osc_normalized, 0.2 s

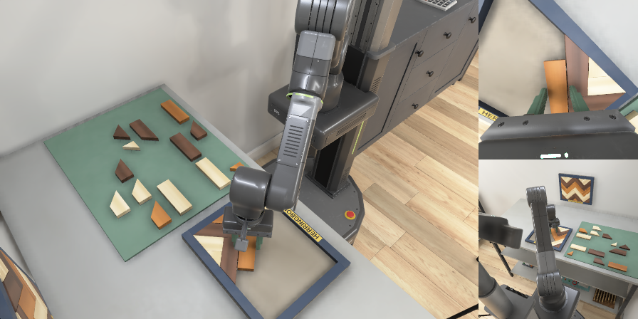R 585 263 40, 0 0 -100, 71 -70 0, 44. Base. Camera 889 605 855, -42 -52 -74, -78 63 0

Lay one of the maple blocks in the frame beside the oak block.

[-0.002, -0.004, 0.075, -0.002, 0.002, 0.014, -0.01, 0.000, 0.000, 0.000]
